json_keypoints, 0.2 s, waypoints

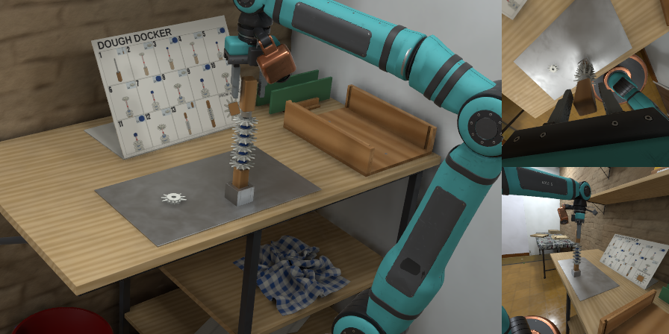R 418 116 1097, 0 0 -100, -38 -92 0, 48. Camera -871 1191 1820, 67 -57 -48, -61 -79 8
{"arm": {"points": [418.4, 115.6, 1217.0, 431.5, 147.3, 1097.0, 405.3, 84.3, 1096.9]}}

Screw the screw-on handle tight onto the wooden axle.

{"arm": {"points": [418.5, 116.4, 1216.6, 429.7, 148.2, 1096.5, 406.7, 83.9, 1096.7]}}
